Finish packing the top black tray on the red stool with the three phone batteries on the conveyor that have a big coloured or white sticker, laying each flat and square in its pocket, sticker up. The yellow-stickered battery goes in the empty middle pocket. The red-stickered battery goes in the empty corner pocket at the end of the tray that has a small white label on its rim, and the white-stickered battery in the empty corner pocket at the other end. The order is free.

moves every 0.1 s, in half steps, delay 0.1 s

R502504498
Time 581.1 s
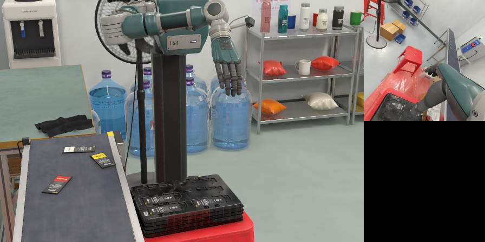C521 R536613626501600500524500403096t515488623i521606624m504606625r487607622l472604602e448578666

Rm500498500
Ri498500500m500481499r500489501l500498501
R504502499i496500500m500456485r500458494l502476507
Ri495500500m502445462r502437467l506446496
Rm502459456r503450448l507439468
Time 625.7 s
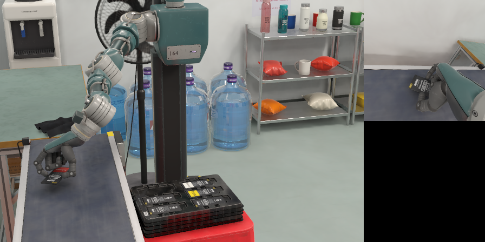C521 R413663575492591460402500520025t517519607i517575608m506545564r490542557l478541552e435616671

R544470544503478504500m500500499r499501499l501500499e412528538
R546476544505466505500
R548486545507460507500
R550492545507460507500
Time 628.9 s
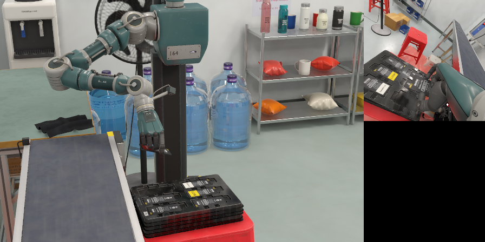C521 R479678647509600503530500404025t516519607i517575608m506545563r489543556l478542551e391624701

R493614516e499532525
R496608511e506536521
R499590506
R501570504
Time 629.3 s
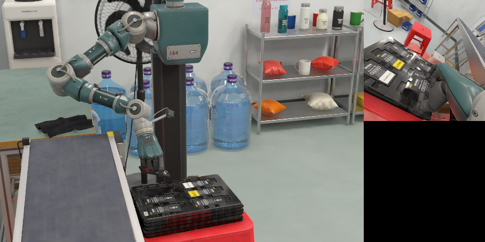C521 R478702650509600503530500405025t517519607i517575608m506545563r489543556l478542551e393632705

R500540500
R502518498
hold
hold
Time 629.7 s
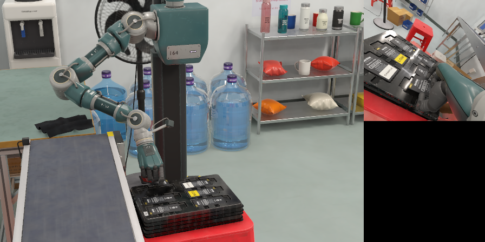C521 R478707650509600503530500405025t517519607i517575608m506545563r489543556l478542551e394635706

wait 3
R500500500
hold
hold
R502504500
hold
R502504500
R502514500499502504500
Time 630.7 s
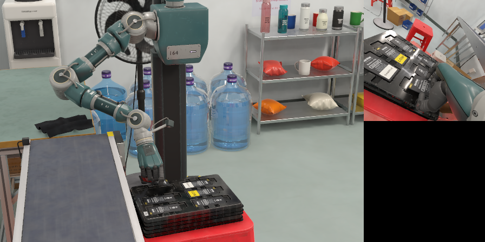C521 R478707651509600503530500405025t517519607i517575608m506545563r489543556l478542551e394635706

R502528500497504507500
R502532500
R502528498
R500524498500500502500
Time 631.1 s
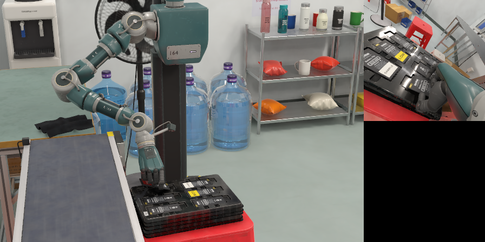C521 R478711651506600501528500404025t517519607i517575608m506545563r489543556l478542551e395637706

R502522500
R502520500
R502518500
R500512498
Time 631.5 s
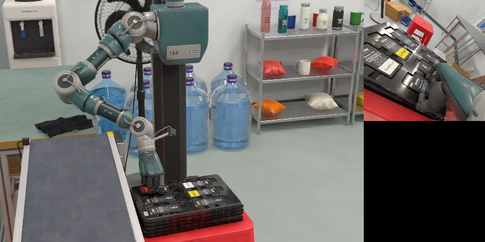C521 R478715651506600502528500404025t517519607i517575608m506545563r489543556l478542551e397639707

hold
hold
R500506500t500507498i501493498
R500502500t499500500i500499500
Rt499499500i500501500
